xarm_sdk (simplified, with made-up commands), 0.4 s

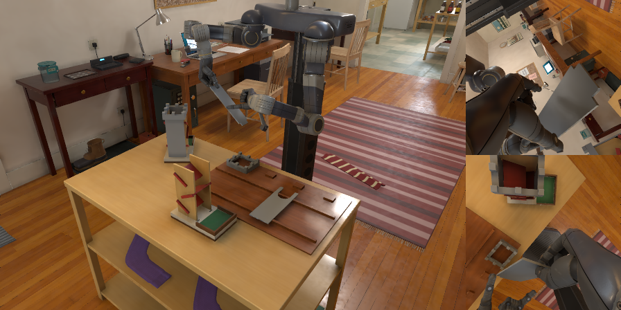R 403 -71 328, -23 71 -66, 18 -63 -75, 0, tips 14 39 123, 17 51 125, 7 45 63, -10 43 56, -22 42 51. L 366 32 275, 35 -90 -26, 93 35 3, 68, tips 15 10 124, 15 -102 125, 6 -44 74, -10 -40 66, -21 -39 60. Base. Camera 1238 1165 839, -52 -69 -50, -80 60 0
right.set_servo_cartesian([402.7, -71.0, 327.8, -131.2, 1.1, 17.2])
right.set_gripper_position(0)
right.move_thumb(14.4, 38.6, 123.4)
right.move_index(17.3, 50.9, 125.0)
right.move_middle(6.5, 44.7, 62.8)
right.move_ring(-10.5, 43.3, 55.6)
right.move_little(-22.1, 41.7, 51.1)
left.set_servo_cartesian([365.7, 31.7, 274.9, 172.5, 74.5, 103.5])
left.set_gripper_position(599)
left.move_thumb(15.2, 9.7, 123.8)
left.move_index(15.1, -102.4, 124.8)
left.move_middle(6.3, -43.7, 74.3)
left.move_ring(-9.9, -39.9, 65.9)
left.move_little(-21.1, -39.1, 59.7)
base.move(0.0, 0.0, 0.0)

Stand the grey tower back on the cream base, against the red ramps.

right.set_servo_cartesian([402.6, -71.0, 328.0, -131.2, 1.1, 17.1])
right.move_thumb(20.4, 64.6, 111.4)
right.move_index(21.5, 25.9, 111.3)
right.move_ring(-10.3, 42.8, 55.8)
right.move_little(-21.5, 41.3, 51.4)
left.set_servo_cartesian([362.7, 36.9, 279.7, 183.7, 71.3, 117.5])
left.set_gripper_position(638)
left.move_thumb(15.2, 12.7, 122.8)
left.move_index(15.1, -105.4, 123.8)
left.move_middle(6.3, -43.8, 74.2)
left.move_ring(-10.0, -40.4, 65.4)
left.move_little(-20.9, -38.8, 59.8)
base.move(0.0, 0.1, 0.0)
